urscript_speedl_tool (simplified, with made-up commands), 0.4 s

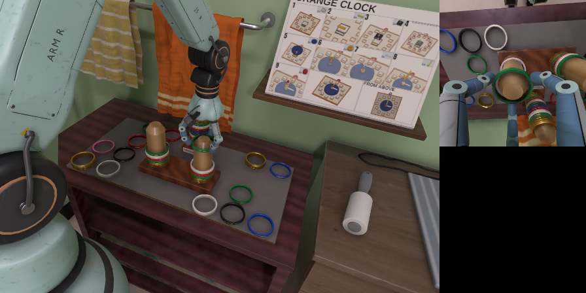R -5 474 628, 0 100 0, -58 0 81, 68, tips 0 -42 146, 37 20 146, -36 20 146. Base. Camera 1411, 5 62 79, 100 -8 0

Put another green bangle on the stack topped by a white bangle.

speedl(in_tool([-0.001, 0.000, 0.151, 0.00, 0.00, 0.00]), a=5)
rq_move(159)
set_thumb([0.000, 0.000, 0.000])
set_index([0.000, 0.000, 0.000])
set_middle([0.000, 0.000, 0.000])
set_base([0.000, 0.000, 0.000])
